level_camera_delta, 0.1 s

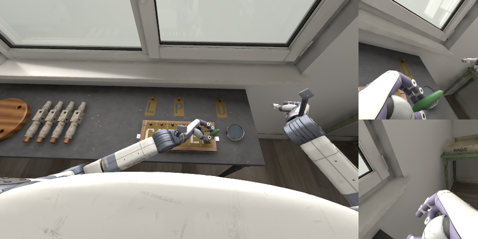R 431 483 352, -15 64 75, 98 0 19, 21, tips 15 22 124, 15 72 125, 6 43 74, -10 40 66, -22 39 60. L 141 563 251, 89 40 -21, -19 -8 -98, 15, tips 15 -32 124, 24 -60 126, 6 -62 125, -10 -43 56, -22 -42 51. Base. Head 4 60. Camera 1439, 0 87 50, 100 0 0

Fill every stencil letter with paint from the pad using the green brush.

R500500500500500500499t500500500i500500500m500500500r500500500l500500499 L493496503500500500486t501479492i498511496m500509496r500500500l501501500 B500500500
